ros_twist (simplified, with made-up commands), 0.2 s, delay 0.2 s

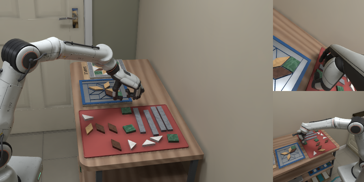R 540 490 49, 0 1 -100, 98 19 0, 28, tips 23 32 155, 24 101 157, 9 62 105, -14 57 93, -30 55 84. Base. Camera 520 -858 891, 4 86 -50, 100 -1 6

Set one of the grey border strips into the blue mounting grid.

twist: {linear: {x: 0.082, y: -0.161, z: -0.015}, angular: {x: 0.03, y: 0.02, z: -0.02}}
gripper: {position: 0.028}
thumb: {thumb_x: 0.000, thumb_y: 0.000, thumb_z: 0.000}
index: {index_x: 0.000, index_y: 0.000, index_z: 0.000}
middle: {middle_x: 0.000, middle_y: 0.000, middle_z: 0.000}
ring: {ring_x: 0.000, ring_y: 0.000, ring_z: 0.000}
little: {little_x: 0.000, little_y: 0.000, little_z: 0.000}
cmd_vel: {linear: {x: 0.000, y: 0.000}, angular: {z: 0.00}}
